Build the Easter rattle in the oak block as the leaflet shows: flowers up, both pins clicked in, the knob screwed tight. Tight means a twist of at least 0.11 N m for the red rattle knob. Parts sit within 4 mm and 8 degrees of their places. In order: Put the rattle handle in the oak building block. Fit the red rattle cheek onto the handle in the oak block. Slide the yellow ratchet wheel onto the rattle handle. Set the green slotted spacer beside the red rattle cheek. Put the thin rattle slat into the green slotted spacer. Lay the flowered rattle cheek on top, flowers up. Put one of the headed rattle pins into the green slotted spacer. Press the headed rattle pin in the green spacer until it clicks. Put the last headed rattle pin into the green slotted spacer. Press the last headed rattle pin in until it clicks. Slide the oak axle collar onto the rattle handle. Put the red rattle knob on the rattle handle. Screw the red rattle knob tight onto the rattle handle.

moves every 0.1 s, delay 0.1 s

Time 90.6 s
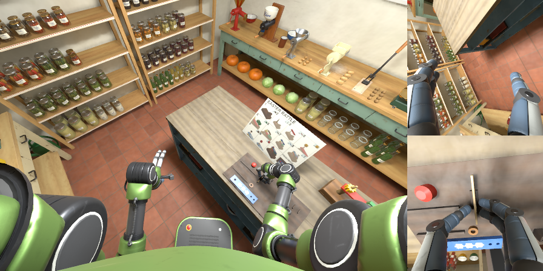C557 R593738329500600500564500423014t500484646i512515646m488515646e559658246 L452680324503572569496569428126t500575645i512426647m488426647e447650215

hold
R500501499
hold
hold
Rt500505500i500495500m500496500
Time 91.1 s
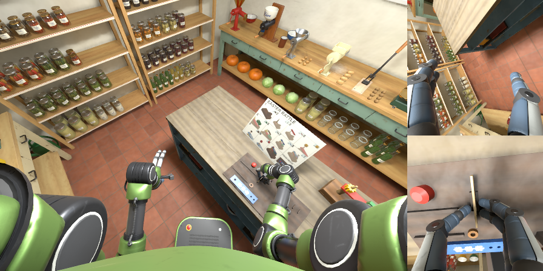C557 R593739329500600500564500423014t500484646i512515646m488515646e559658247 L452680324503572569496569428126t500575645i512426647m488426647e447650215

hold
Rt500506500i500495500m500495500
Rt500506500i500495500m500495500
Rt500506500i500495500m500495500
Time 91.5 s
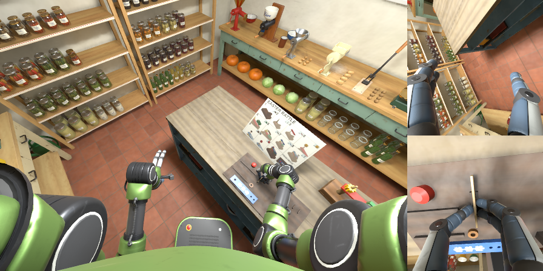C557 R593739329500600500564500423004t500489646i512510647m488511646e559658247 L452680324503572569496569428126t500575645i512426647m488426647e447650215

Rt500501500i500495500m500495500
Rt500503498i500497499m500498499
Rt500506496i500495497m500496497
Rt500510495i500493496m500494496
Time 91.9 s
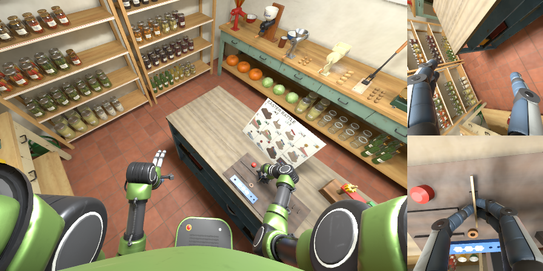C557 R593739329500600500564500423001t500491646i512509647m488509647e559658247 L452680324503572569496569428126t500575645i512426647m488426647e447650215

hold
Rt500508497
hold
hold
R500497500
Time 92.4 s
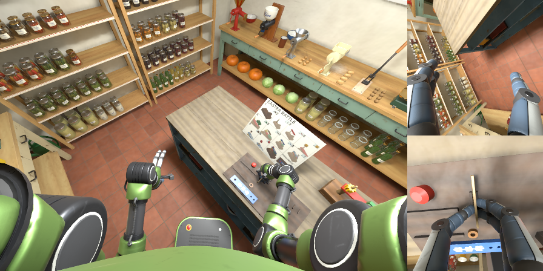C557 R593739329500600500564500423000t500492645i512509647m488509646e559658247 L452680324503572569496569428126t500575645i512426647m488426647e447650215

R500492499500501500500
R505483498500502500500
R512474495500506500500
R530469490499513500500
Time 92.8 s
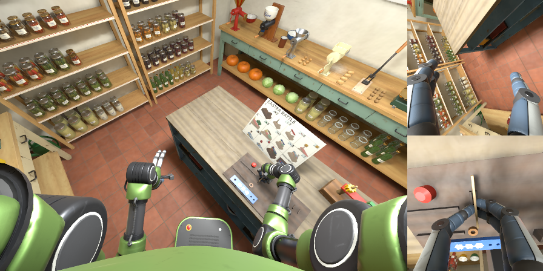C557 R594736329500600500563500422000t500492645i512509647m488509646e559658246 L452680324503572569496569428126t500575645i512426647m488426647e447650215

R549467484498521500500
R565468479498528500500
R574470477498532500500
R578471475497534500500
